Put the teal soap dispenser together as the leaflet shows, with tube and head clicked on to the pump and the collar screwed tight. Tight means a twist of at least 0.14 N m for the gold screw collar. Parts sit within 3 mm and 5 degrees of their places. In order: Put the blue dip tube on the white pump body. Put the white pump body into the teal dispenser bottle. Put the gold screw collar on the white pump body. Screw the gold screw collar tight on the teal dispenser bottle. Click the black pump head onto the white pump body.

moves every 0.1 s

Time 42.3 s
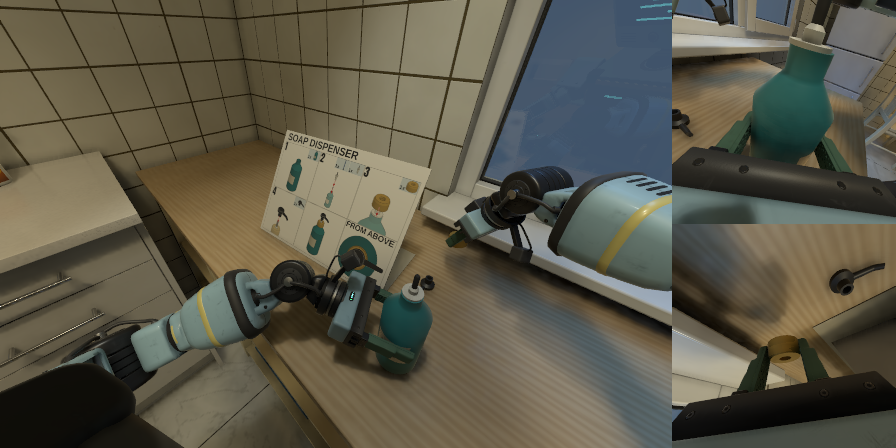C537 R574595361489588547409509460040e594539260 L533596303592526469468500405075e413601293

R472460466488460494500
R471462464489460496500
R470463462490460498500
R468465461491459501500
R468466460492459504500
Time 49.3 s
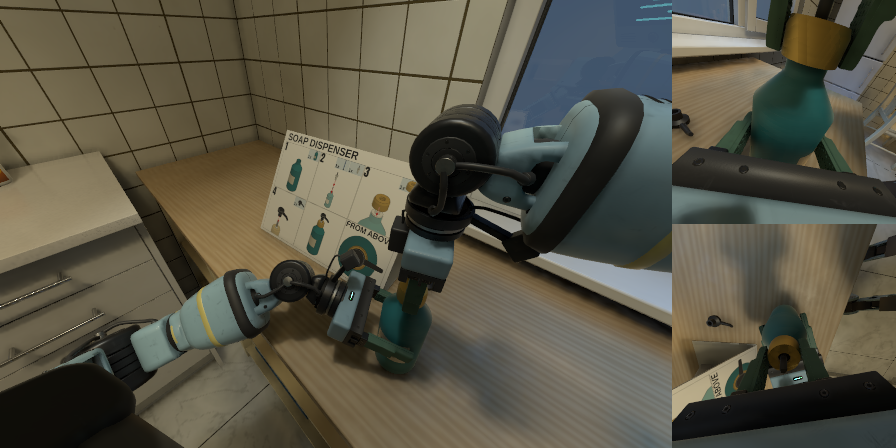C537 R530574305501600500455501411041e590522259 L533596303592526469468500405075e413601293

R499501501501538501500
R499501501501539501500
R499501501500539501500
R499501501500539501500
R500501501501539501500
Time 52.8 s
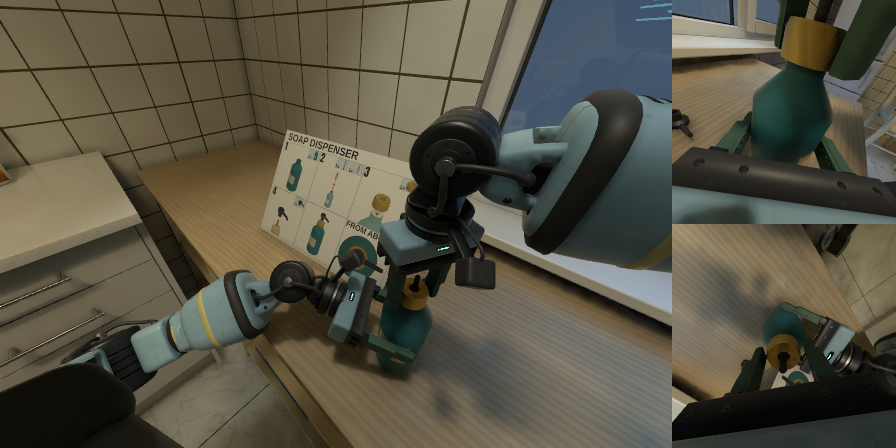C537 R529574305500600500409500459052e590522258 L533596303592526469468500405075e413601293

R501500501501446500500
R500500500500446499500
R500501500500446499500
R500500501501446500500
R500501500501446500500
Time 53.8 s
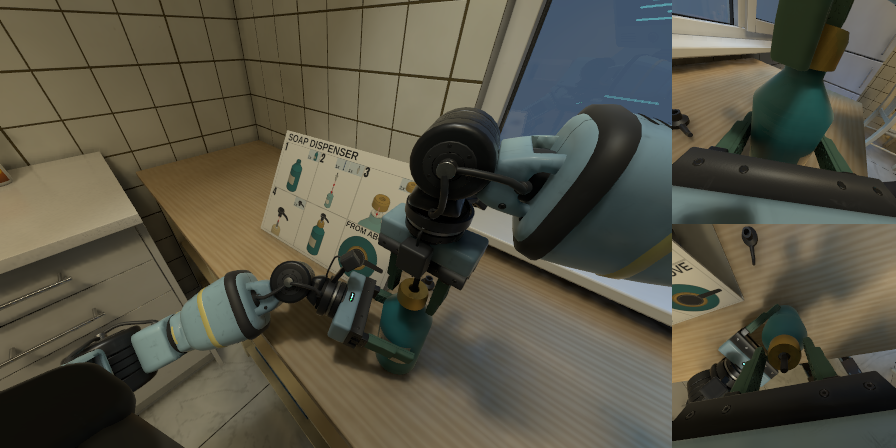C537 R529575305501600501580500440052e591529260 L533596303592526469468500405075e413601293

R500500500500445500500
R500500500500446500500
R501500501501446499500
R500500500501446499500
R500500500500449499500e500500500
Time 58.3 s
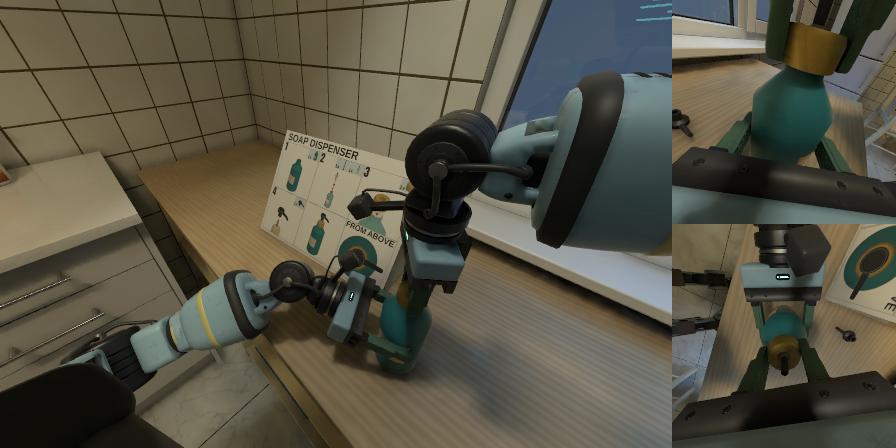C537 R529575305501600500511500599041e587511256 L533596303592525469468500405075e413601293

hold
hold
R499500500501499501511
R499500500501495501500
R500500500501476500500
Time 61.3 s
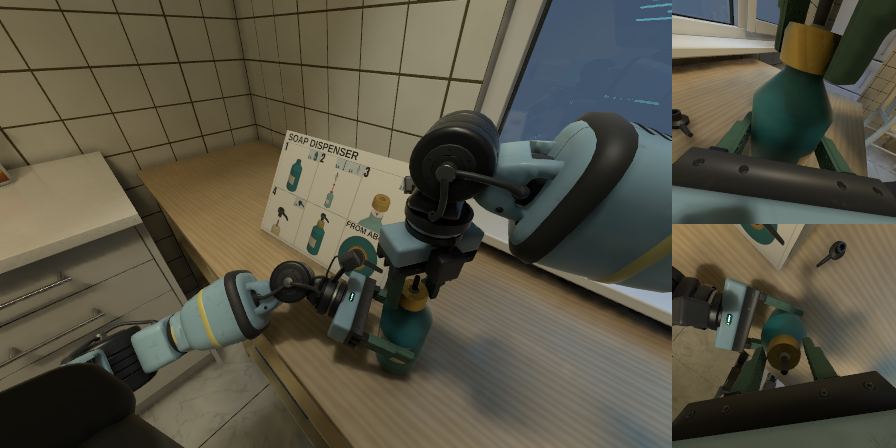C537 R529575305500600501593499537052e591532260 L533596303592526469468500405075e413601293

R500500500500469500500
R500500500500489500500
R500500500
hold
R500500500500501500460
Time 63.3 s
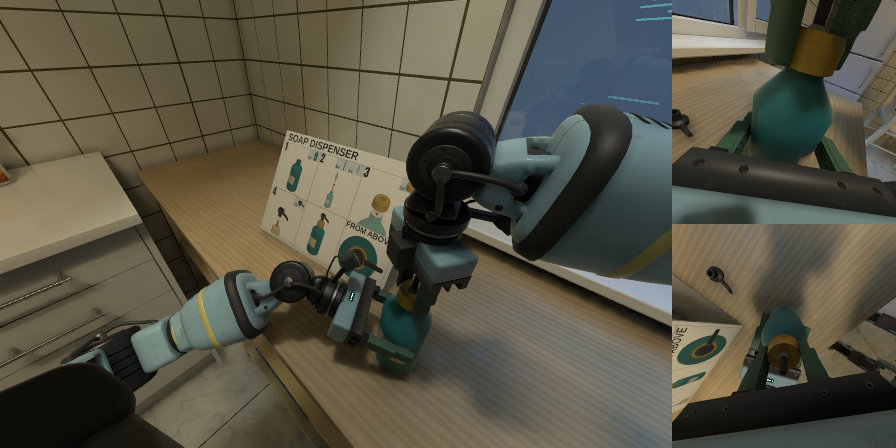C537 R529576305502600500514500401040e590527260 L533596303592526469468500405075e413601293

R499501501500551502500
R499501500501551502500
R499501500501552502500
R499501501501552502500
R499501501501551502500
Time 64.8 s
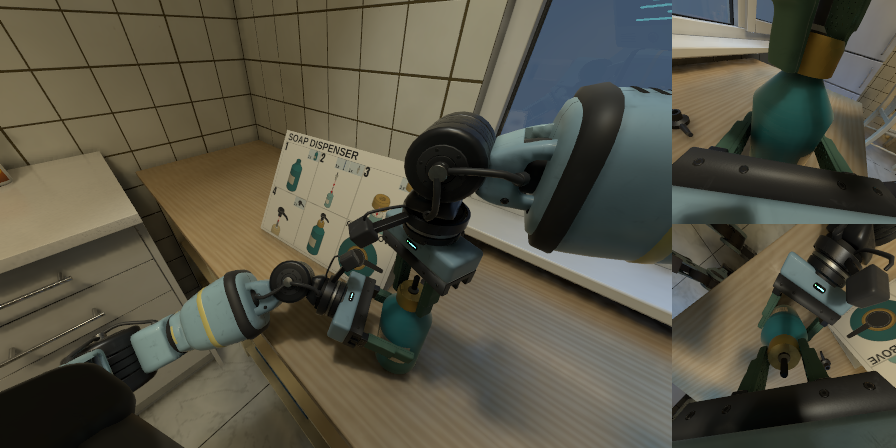C537 R529575305501600500462501593040e589516257 L533596303592526469468500405075e413601293

R500501501501538502500
R499501501501531501500e499492497
R499501501501524501500
R499501501501518501500
R500501501501510501500
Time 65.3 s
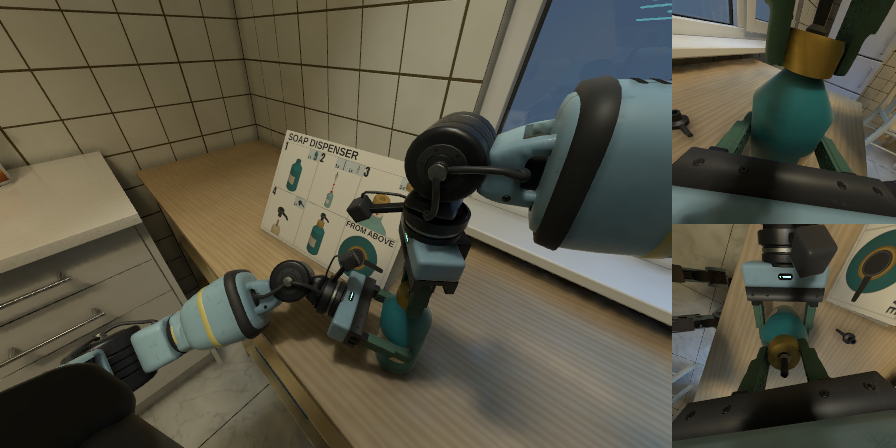C537 R529575305501600500509500600040e588512256 L533596303592526469468500405075e413601293

hold
hold
R500501501501500501511 L501501500500500500511
hold
hold
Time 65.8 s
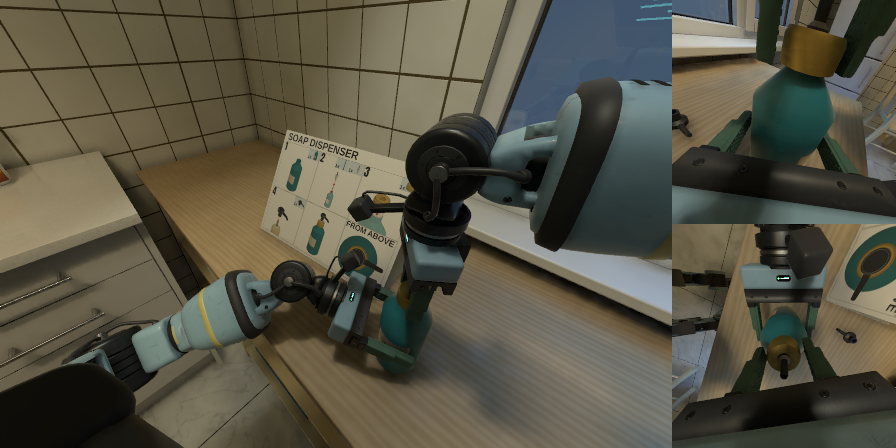C537 R529576305500600500510500599051e588512256 L533596303591526469468500405086e413601293

R500499500501500500500 L500499500
R500498500501500500509 L498499500500499500524
R500492500 L492497503
R500484500 L485495506
R501472501 L475493508
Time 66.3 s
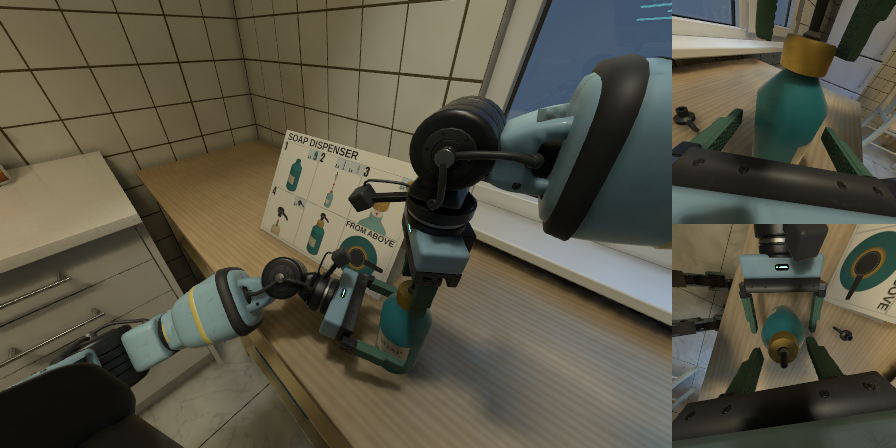C537 R529572305500600501510499599060e588510255 L530595304592526470469500405110e410600292

R504466504500501500500 L468491510
R511473515500504500500 L471492509
R518486526499506500480 L480495507
R524505535499508500500 L490497504
R526520540500509500500
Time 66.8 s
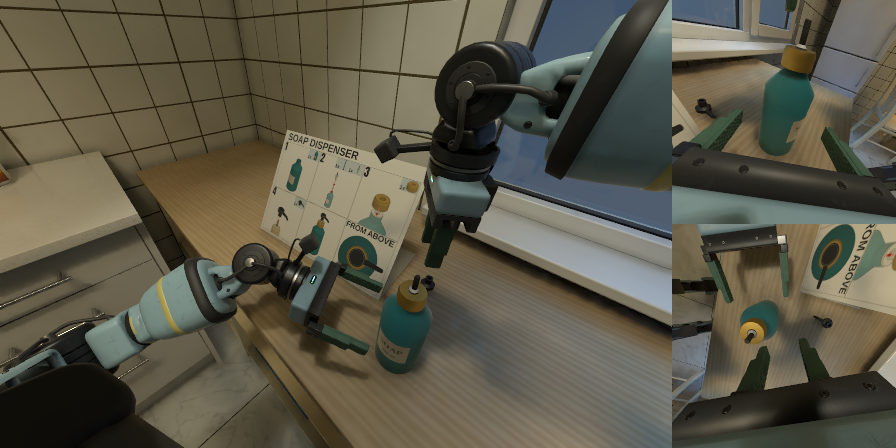C537 R538563317500600500521500598040e586509256 L517591309592526470469500405110e400596290

R525531539501509500500
R524535537501510500500
R523539535500510500500
R522542533501509500500
R519545530501509501500
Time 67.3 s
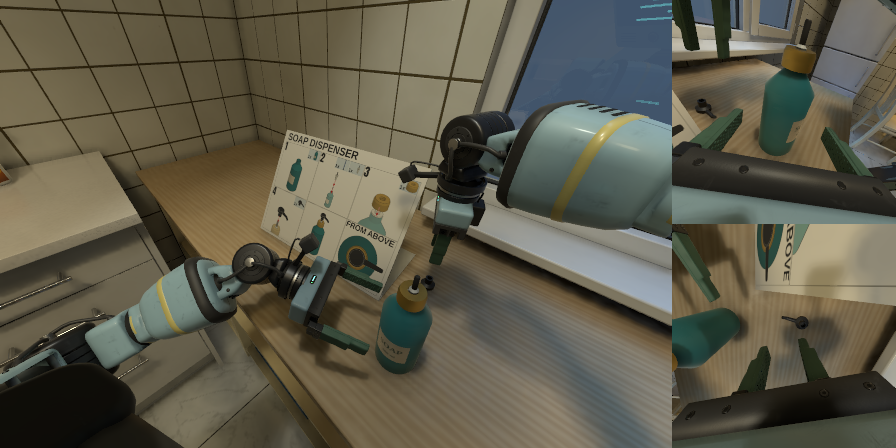C537 R550581335500600500536500593040e580524264 L517591308592526470469500405110e400596290

R516546526501509500500
R512545519501508500500
R507541513501505500500
R504530507
R501518502500501500500
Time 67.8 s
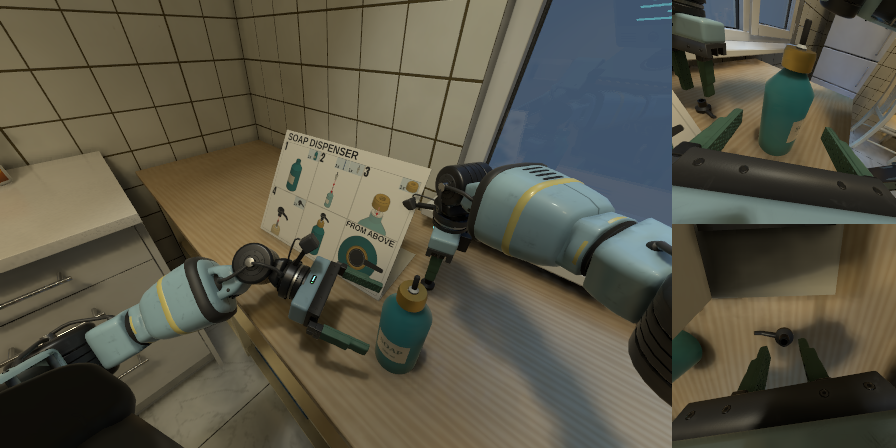C537 R556603344499600501547500588040e571540268 L517591308592525470469500405110e400596290

R500508501
R499503500
hold
R500500500
R500501500500500500490
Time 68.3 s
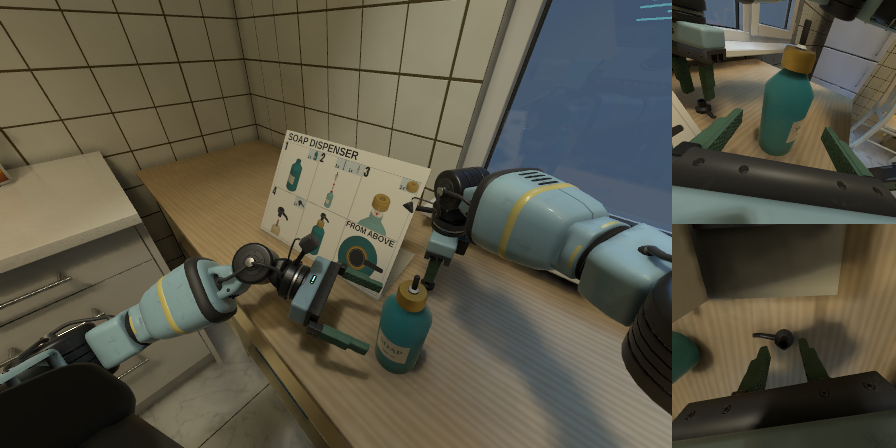C537 R556605344499600501547500588040e571541269 L517591308592525470469500405110e400596290

R500503500500500499500
R501506500
R501511500
R501514500499500499500
R500512500
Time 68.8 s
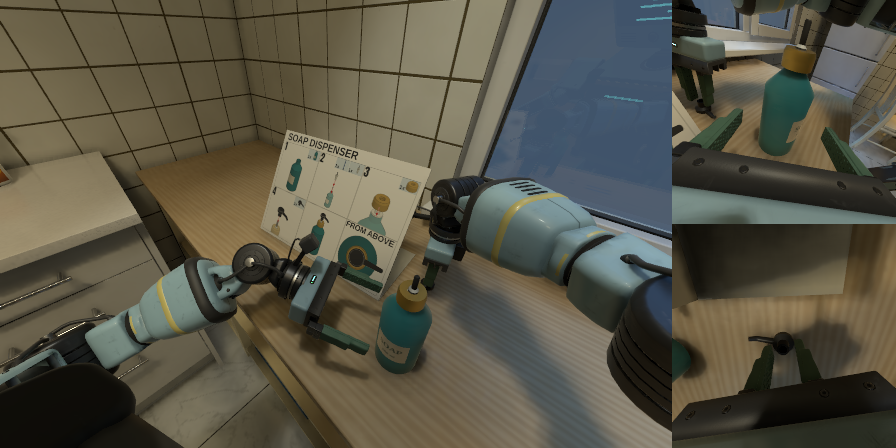C537 R556610344501600500547500588030e569544269 L517591308592525470469500405110e400596290

R500508500
R500504500
hold
hold
R500500500500500500470
hold
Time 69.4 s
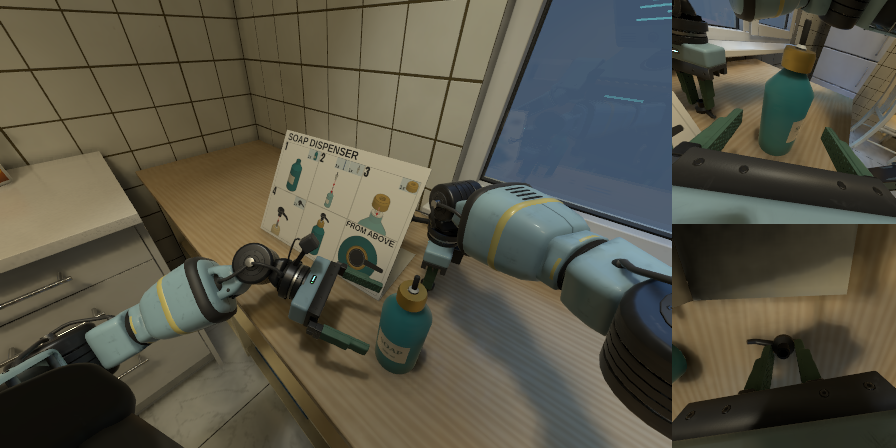C537 R556612344501600500547500588023e568545269 L517591308592525470469500405110e400596290

hold
hold
hold
hold
R500492500501500501500 L501495500493499502500
R499481499502501504500 L503488500485497504460
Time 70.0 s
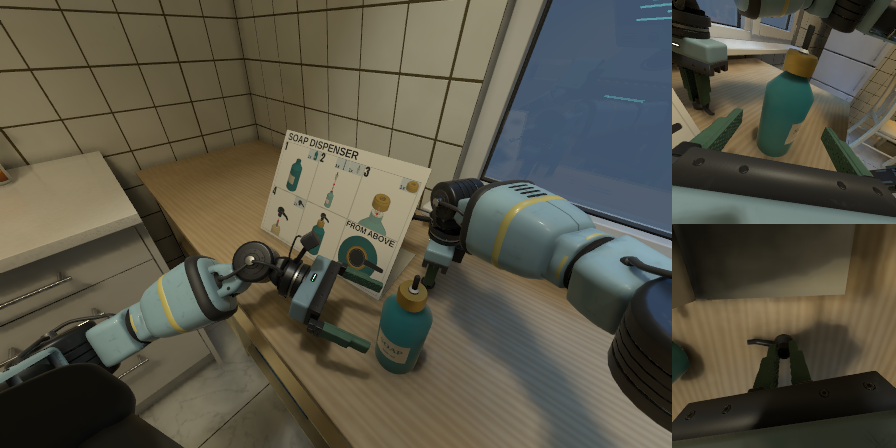C537 R556610344500600501547499588015e570544269 L517590308592525469469496405110e400595291

R496467496504502511500 L504479501476495506460
R493456492507503518500 L505472501468494507460
R491449487509505524500e559476474 L506469500464494508467
R488447482510506529500e561483467 L507469500463494508500
R485447477510505532500 L507469501463495509500
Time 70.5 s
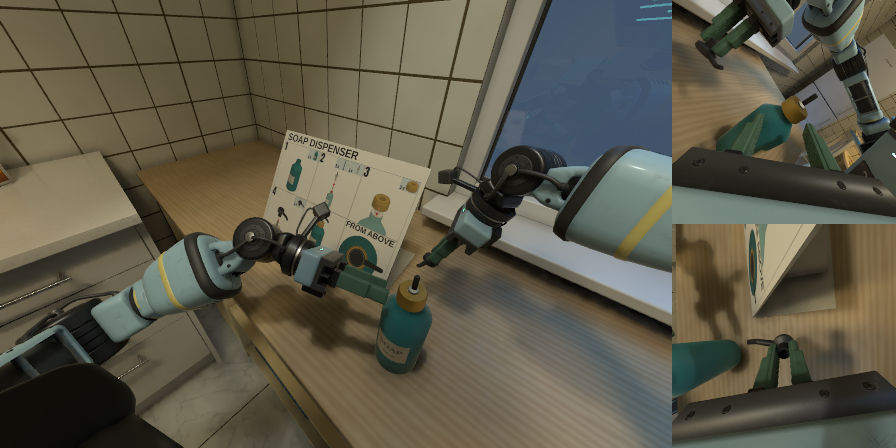C537 R551587339466593516553505585015e596533258 L520576309592519466484440422055e402590297

R485447473510505533500 L506468501462495510500
R485448470510505534500 L506467501462495510500
R485448467509504535500 L506467501462496510500
R485449466508503534500 L506468501461497510500
R486450466508502534500 L506468501461498510500
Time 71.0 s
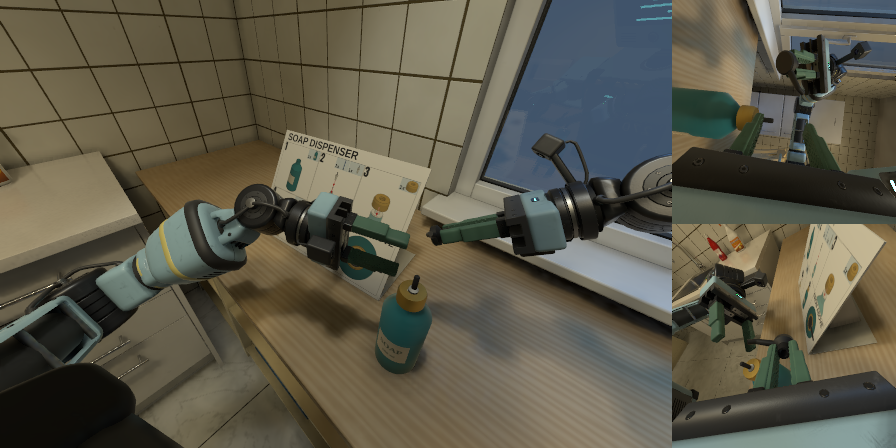C537 R542556320419547535551525583015e620540236 L524556309592510463506401489055e405580305

R487450466508502534500 L506468502461498511500
R489451468507501533500 L507467502462499511500
R493460475505500527500 L506468501463499511500
R496472483504500519500 L506470501464500511500
R497485491503500510500 L504476502471500508500
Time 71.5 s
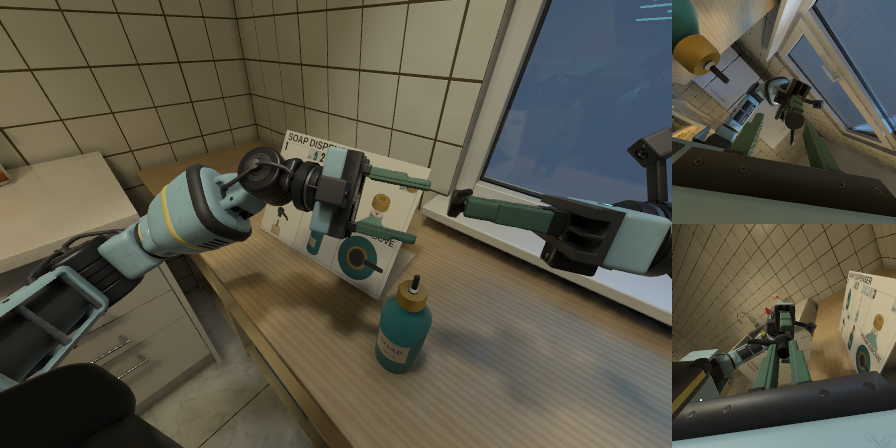C537 R537536307408501540537538585015e627555223 L528538310592502460526420555055e408569311

R499496498501500504500 L503484501481500505500
R500500500 L501492500490500503500
hold
L500500500
hold
L501500500
L504499499
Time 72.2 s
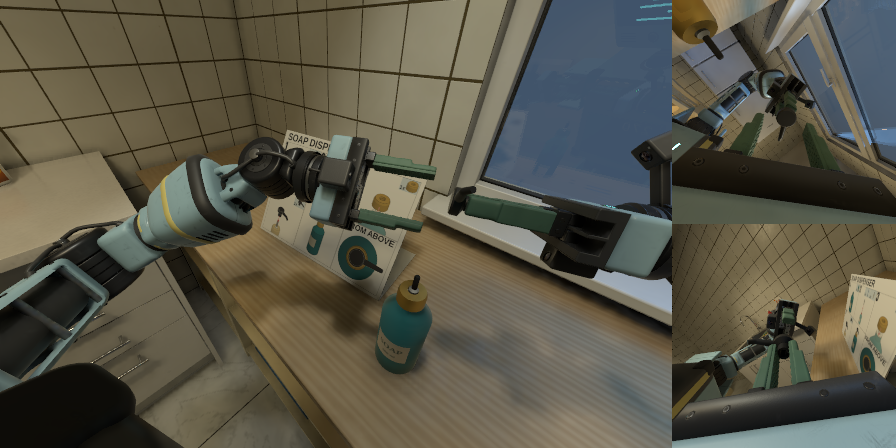C537 R537535306408499540537538585015e627556222 L528535310592500460528429565055e409566313

L509498497501500499488
L513497496
L515498495
L513499495
L510500495
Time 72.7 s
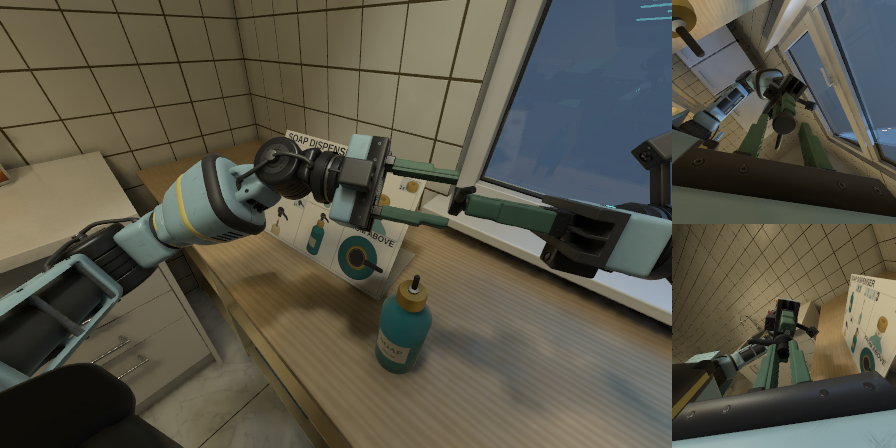C537 R537535306408499540537538585015e627556222 L535535308592500460528429564043e415566315

L506499497
hold
hold
L499501500500500500460
L500500500500500500460
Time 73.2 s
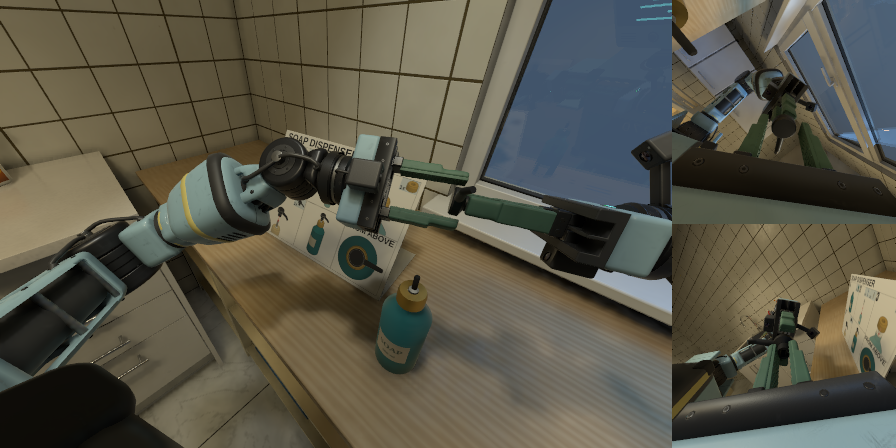C537 R537535306408499540537538585015e627556222 L536534307592500460528428564037e416565315

L500500500500500500463
hold
hold
hold
R500500500500500500511
hold
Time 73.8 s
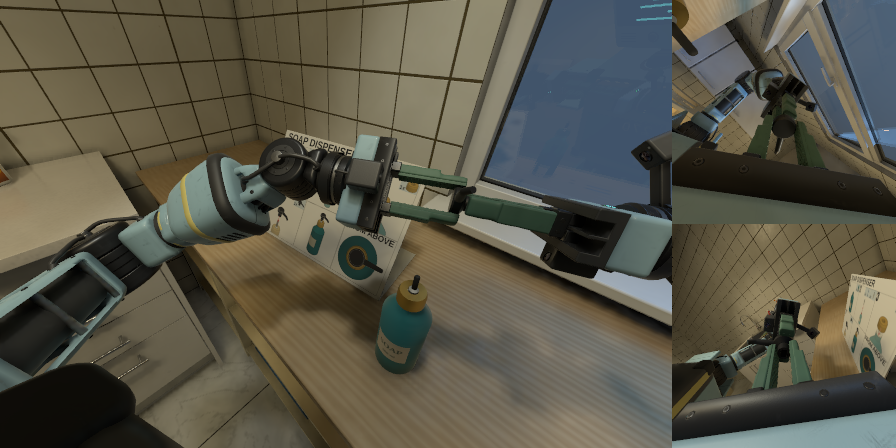C537 R537535306408499540537538585024e627556222 L536534307592500460528428564031e416565315

hold
hold
R503500499500500500514
R510500496 L498500501
R518504491501501498500 L495501502500500502500
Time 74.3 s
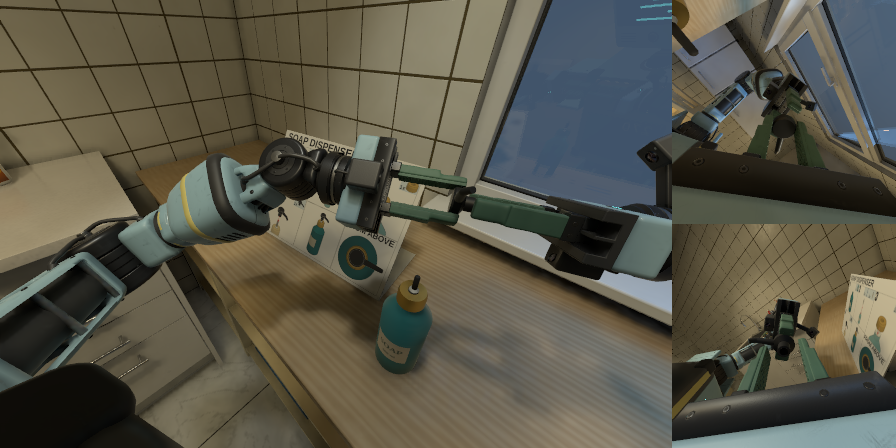C537 R538535306408499540536538585040e628557221 L536534307592500460528428564031e416565315

R525513487503501495500 L490503503501500506500
R520528487505501491540 L488507502502500515500
R506544491508502486540 L491513499503499526500
R493554495510502483540 L495517496504498535500
R485557497510502481540 L499519494505496540500
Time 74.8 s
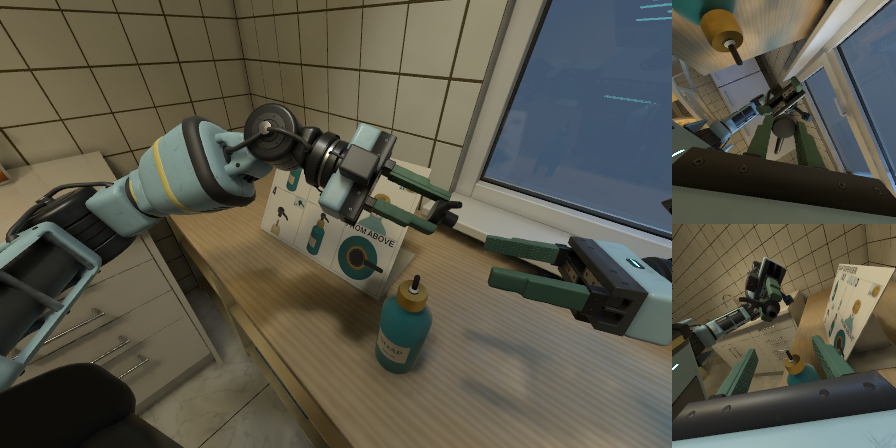C537 R545554300411513543545519587083e631560211 L531540307586535462551441562031e412548317

R484551499509502483527 L500519494506493541500
R488537499507501487500 L500518495507491541500
R493523499504500492500 L499518496508491540500
R498510500 L498517496510490540500
R500503500500500499500 L497516497511489538500
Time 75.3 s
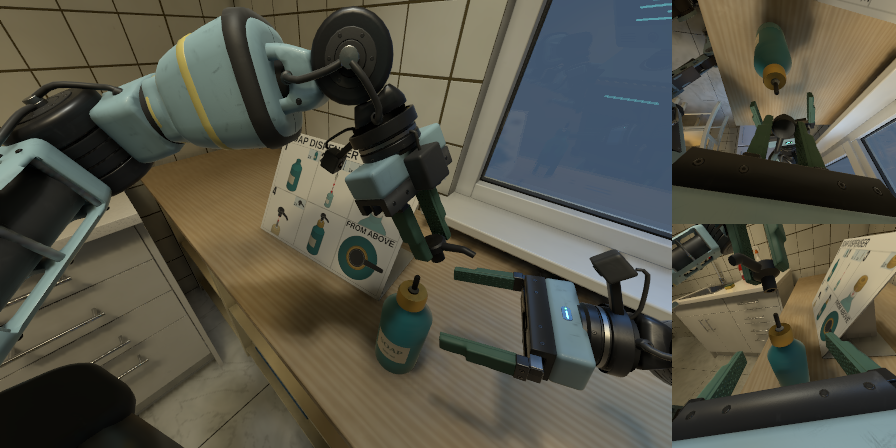C537 R539571299415526546548500588110e631560212 L531550305540590483571481568031e433519317

L496515498511489534500
L496514498510491527500
L497511499506495516500
L499507500503498507500
L499503500
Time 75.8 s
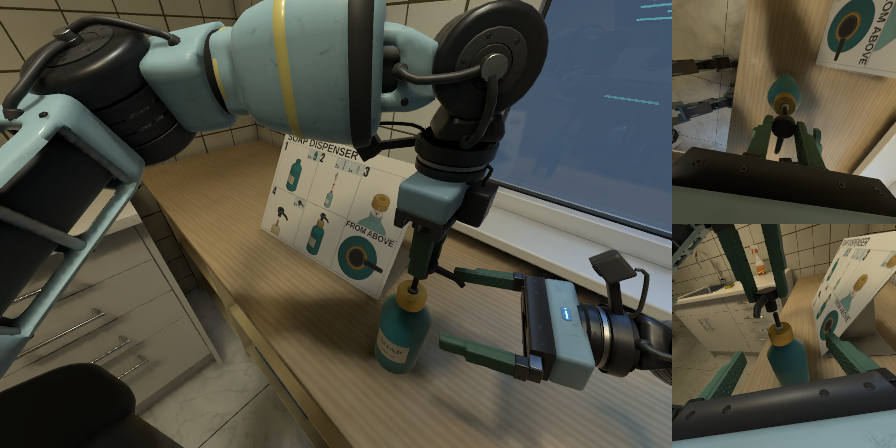C537 R539571299415526546548500588110e630560212 L529556305501600500565499576031e451508312

hold
hold
hold
R496508501
R492517503
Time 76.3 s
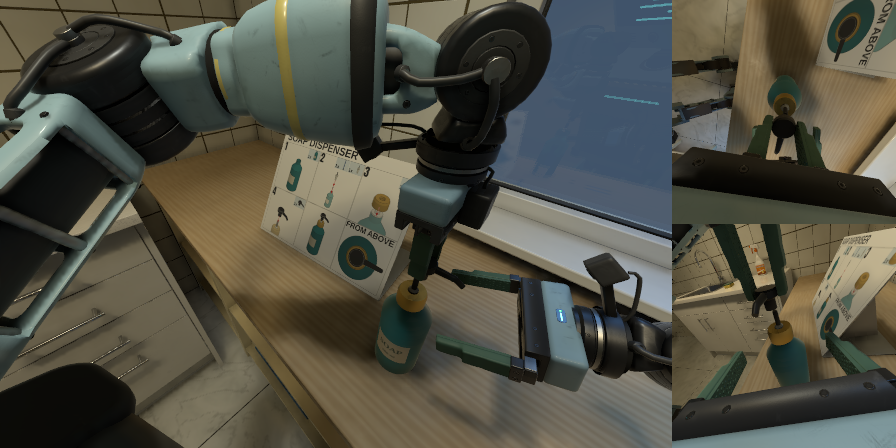C537 R539572300415526546548500588110e630561212 L529556304501600501565499576031e451508312

R489525505
R487530506
R484531506499500500500
R483527507499500500485
R483521508
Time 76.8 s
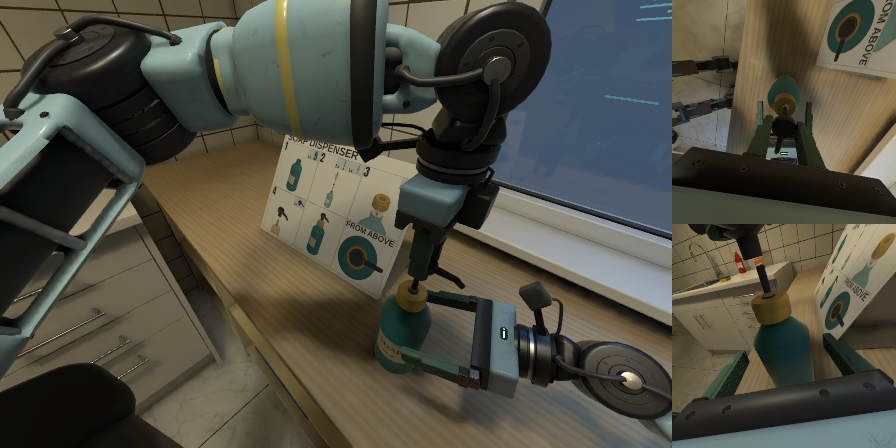C537 R531588303415526546547500588103e626569218 L529556304501600501565499576031e451508312

R483514509
R486510508
R490507506
R494504503
hold
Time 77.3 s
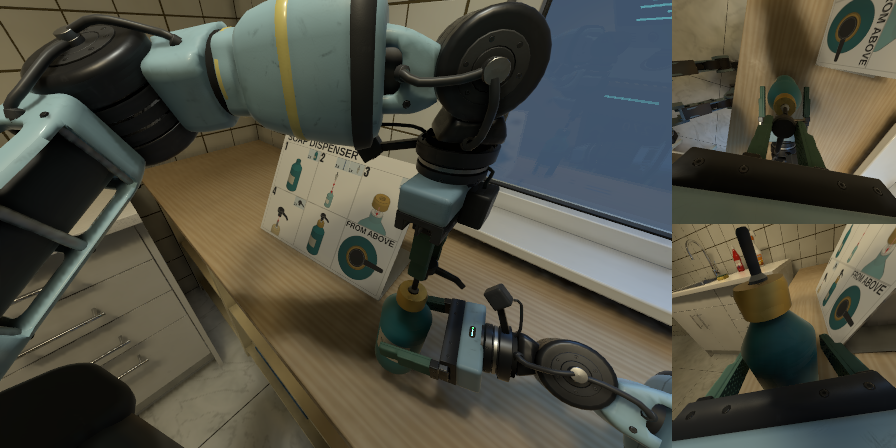C537 R524593306415526546547500588095e622571225 L529556304501600500565499576031e451508312

hold
R501500500500500500474
hold
hold
hold
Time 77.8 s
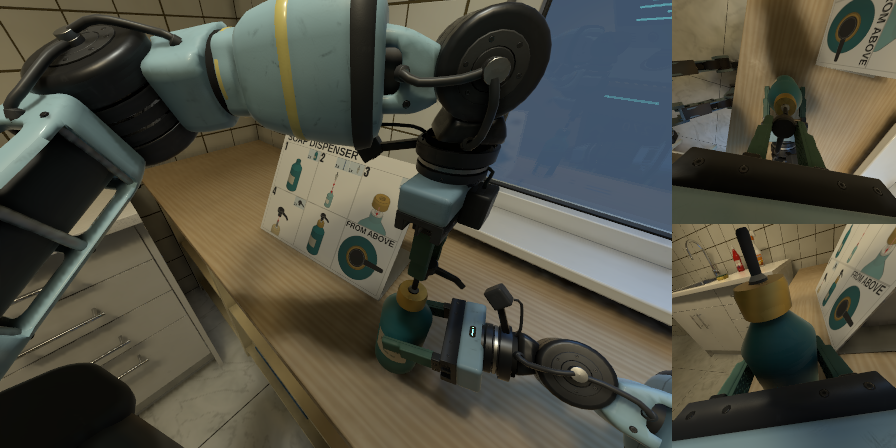C537 R524593306415526546547500588074e622571225 L529556304501600500565499576031e451508312

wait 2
R500500500500500500493 L500501501
R500500500500500500504 L499501502500500501500
L499502503
L500503502
L500503501
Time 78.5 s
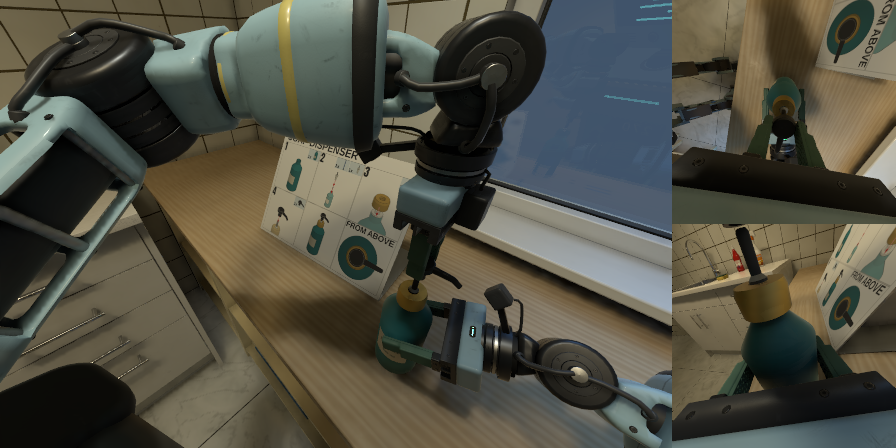C537 R524593306415526546547500588074e622571225 L529557305500600500565500576031e452509312

L499504501
L500505500
L500505500
L500505500
L500506500
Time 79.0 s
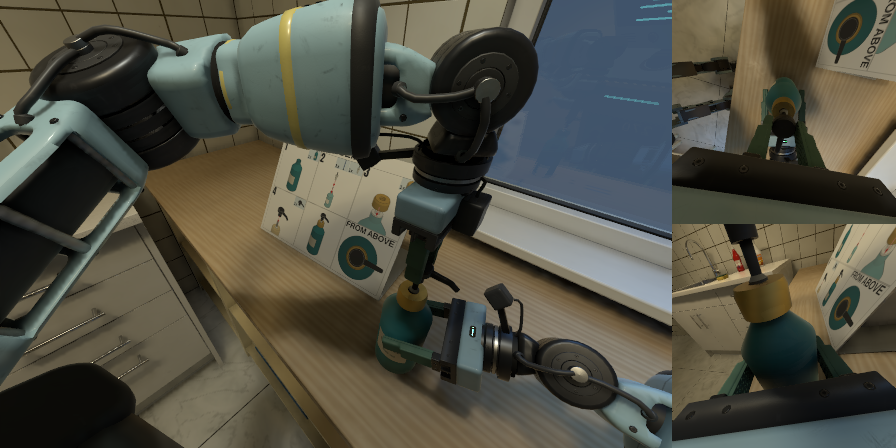C537 R524593306415526546548500588074e622571225 L528559306500600501565500576031e451510313

L500507500
L500508500
L500509500
L500510500499500501500
L500512500
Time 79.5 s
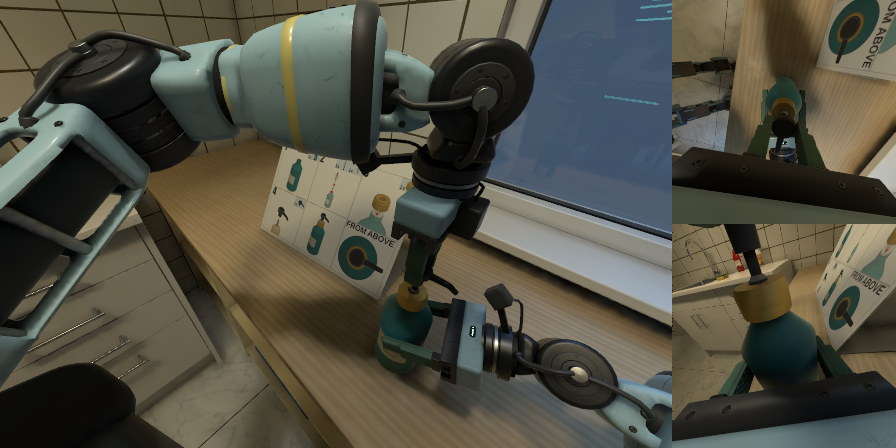C537 R524593306415526546548500588074e622571225 L529560306500600501565500576031e452511313

L500513500
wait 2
L500506500
L500503500
L500500500
L500497500
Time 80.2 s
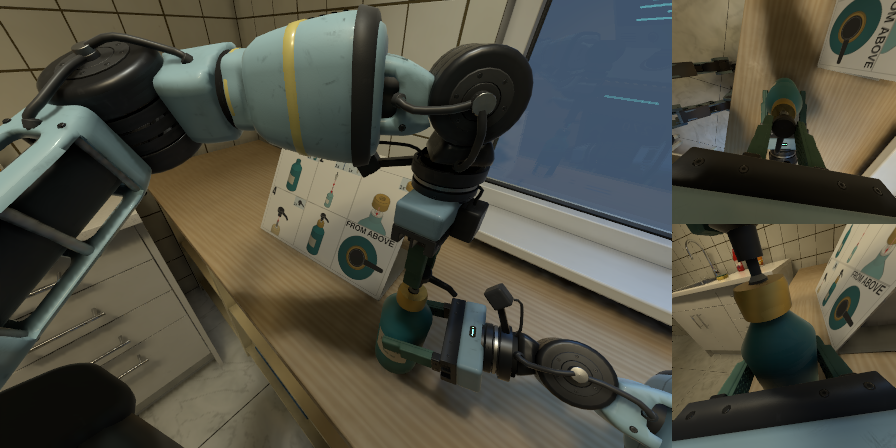C537 R524593306415526546547500588074e622571225 L528561306499600500565500576031e452511313

L500497500
hold
hold
hold
L500498500
L500497500
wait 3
R500500500
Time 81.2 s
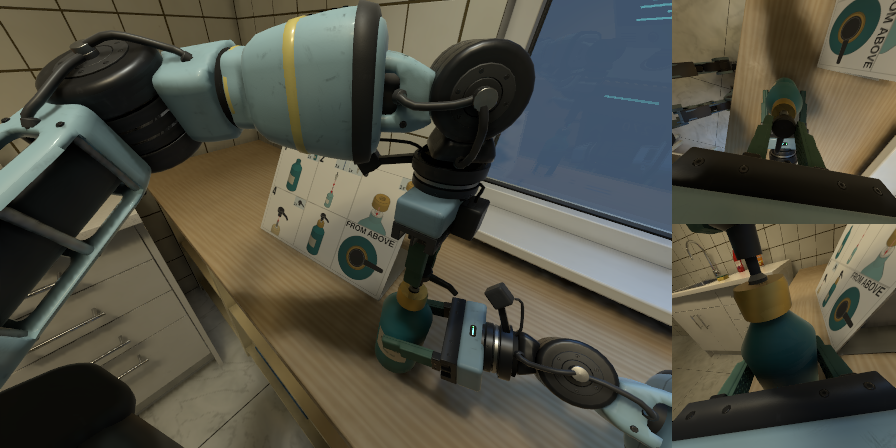C537 R524592306415526546547500588074e622571225 L528560306499600500565501576031e452511313

hold
hold
hold
R500500500
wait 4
R500500500500500500511 L500500500500500500511
hold
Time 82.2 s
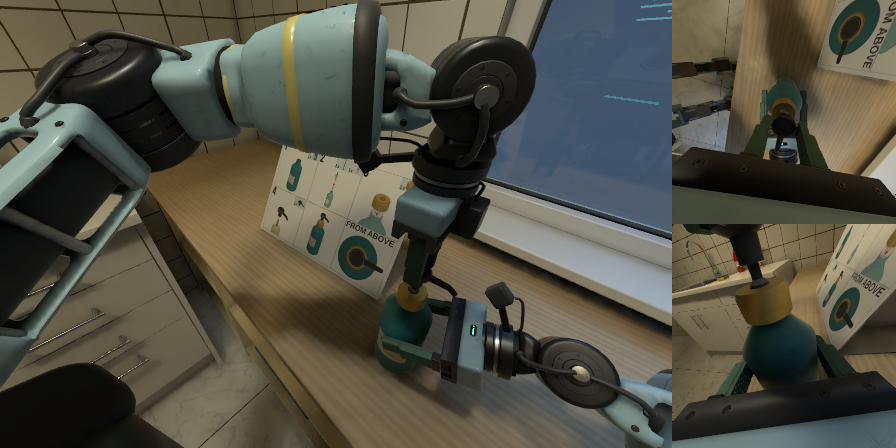C537 R524592306415526546547501588084e622570225 L528560306499600500565501576041e452511313

hold
hold
R503500498500500500526 L500497500500500500518
R510500495 L500491500
R519497490 L500481500
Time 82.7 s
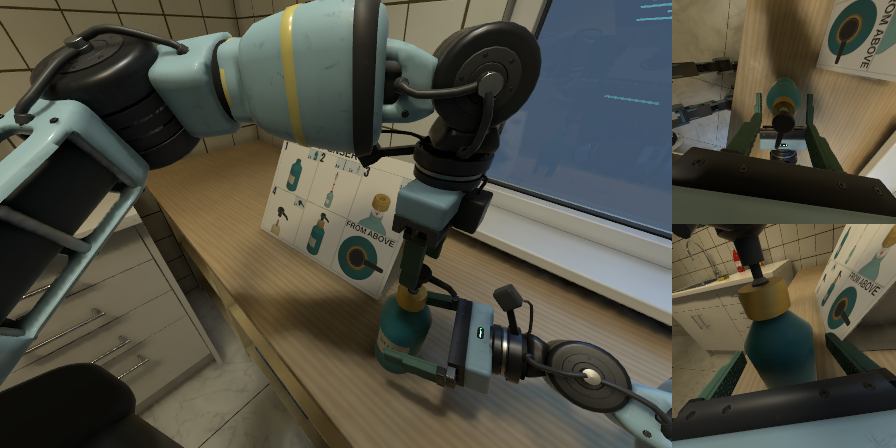C537 R527592305415526546547501588110e623571223 L528557305499600500565501576060e452510312

R528493484 L500470500
R535490481 L501462500
R538489479 L501459500
R533490482 L500464501
R524493487 L500474501
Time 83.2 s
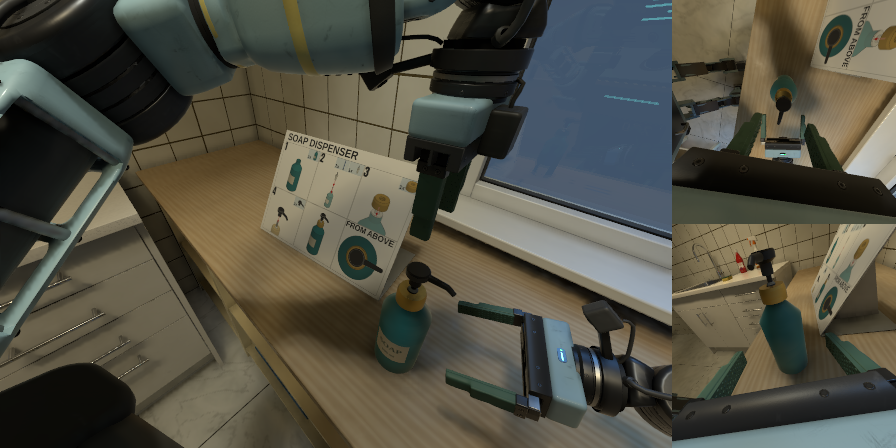C537 R545587295415526546548501588110e630569205 L528538306499600500565501576060e453502308

R514496492 L500485500
L500494500
hold
L500500501
R500500500
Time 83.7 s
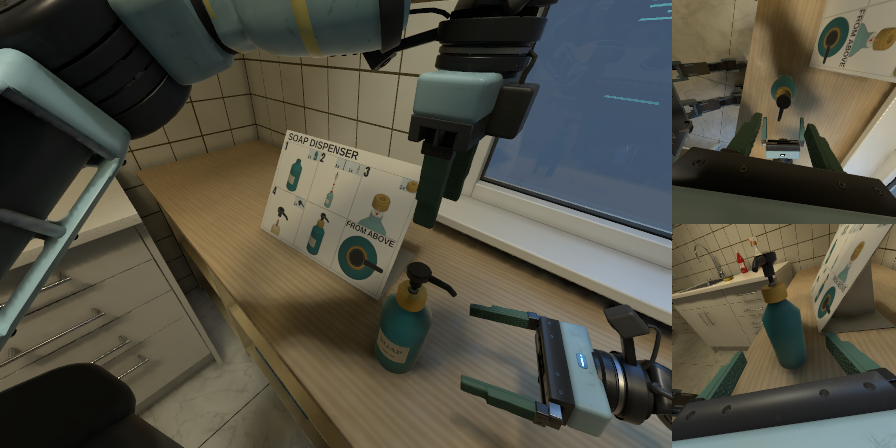C537 R547586294415526546547501588110e631568201 L528535306499600500565501576060e454500307

hold
hold
hold
hold
hold
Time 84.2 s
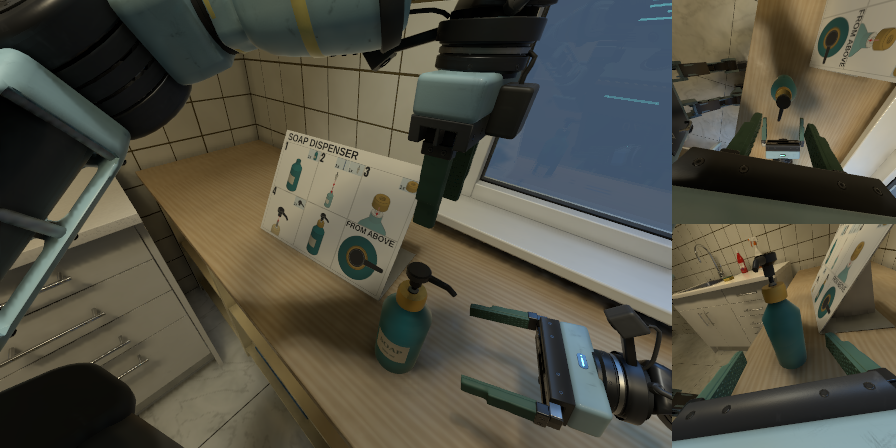C537 R547586293415526546547501588110e631568201 L528535306499600500565501576060e454500307

done
